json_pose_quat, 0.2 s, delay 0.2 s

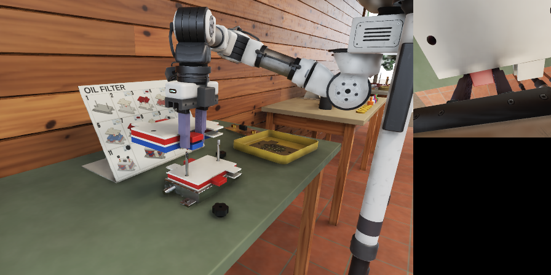R 443 434 182, 0 1 -100, -1 -100 -1, 36. Base. Camera 96 832 346, 59 -76 -29, -79 -62 2
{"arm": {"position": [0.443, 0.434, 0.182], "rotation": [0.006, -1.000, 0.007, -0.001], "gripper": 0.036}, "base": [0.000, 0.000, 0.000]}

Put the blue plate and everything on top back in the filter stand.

{"arm": {"position": [0.450, 0.352, 0.192], "rotation": [0.002, -1.000, 0.007, -0.003], "gripper": 0.026}}
